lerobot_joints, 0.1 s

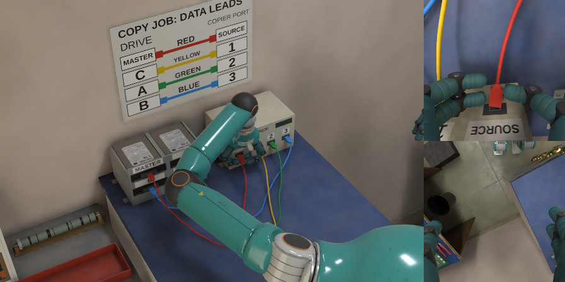R joints 161 73 -77 101 139 -115 -14, 334 -163 324, 0 0 -100, 0 100 0, 126, tips 0 -75 146, 12 74 147, -12 74 147. L joints 98 72 -53 90 85 -96 -36, 597 299 33, 17 1 -99, -24 97 -3, 17, tips 0 18 129, 12 -16 131, -12 -16 131. Torso joints 383. Base. Camera -852 406 1290, 78 -1 -63, -4 -100 -4
{"right_j1.pos": 161.2, "right_j2.pos": 72.8, "right_j3.pos": -77.1, "right_j4.pos": 101.1, "right_j5.pos": 139.4, "right_j6.pos": -114.7, "right_j7.pos": -14.2, "right_grip.pos": 100, "right_thumb_x.pos": 0.0, "right_thumb_y.pos": -74.9, "right_thumb_z.pos": 145.6, "right_index_x.pos": 11.5, "right_index_y.pos": 73.6, "right_index_z.pos": 146.7, "right_middle_x.pos": -11.5, "right_middle_y.pos": 73.6, "right_middle_z.pos": 146.7, "left_j1.pos": 97.6, "left_j2.pos": 72.1, "left_j3.pos": -52.8, "left_j4.pos": 89.6, "left_j5.pos": 84.7, "left_j6.pos": -95.5, "left_j7.pos": -36.4, "left_grip.pos": 14, "left_thumb_x.pos": 0.0, "left_thumb_y.pos": 18.0, "left_thumb_z.pos": 129.1, "left_index_x.pos": 11.5, "left_index_y.pos": -16.1, "left_index_z.pos": 130.9, "left_middle_x.pos": -11.5, "left_middle_y.pos": -16.2, "left_middle_z.pos": 130.6, "t1.pos": 383.3, "forward.pos": 0.0, "left.pos": 0.0, "turn_left.pos": 0.0}

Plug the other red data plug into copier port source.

{"right_j1.pos": 161.8, "right_j2.pos": 72.6, "right_j3.pos": -77.0, "right_j4.pos": 100.6, "right_j5.pos": 139.6, "right_j6.pos": -115.3, "right_j7.pos": -14.0, "right_grip.pos": 100, "right_thumb_x.pos": 0.0, "right_thumb_y.pos": -74.9, "right_thumb_z.pos": 145.6, "right_index_x.pos": 11.5, "right_index_y.pos": 73.6, "right_index_z.pos": 146.8, "right_middle_x.pos": -11.5, "right_middle_y.pos": 73.6, "right_middle_z.pos": 146.8, "left_j1.pos": 99.3, "left_j2.pos": 73.6, "left_j3.pos": -55.1, "left_j4.pos": 91.0, "left_j5.pos": 85.5, "left_j6.pos": -93.6, "left_j7.pos": -35.6, "left_grip.pos": 6, "left_thumb_x.pos": 0.0, "left_thumb_y.pos": 13.6, "left_thumb_z.pos": 129.1, "left_index_x.pos": 11.5, "left_index_y.pos": -10.8, "left_index_z.pos": 130.9, "left_middle_x.pos": -11.5, "left_middle_y.pos": -11.9, "left_middle_z.pos": 130.6, "t1.pos": 380.0, "forward.pos": 0.0, "left.pos": 0.0, "turn_left.pos": 0.0}
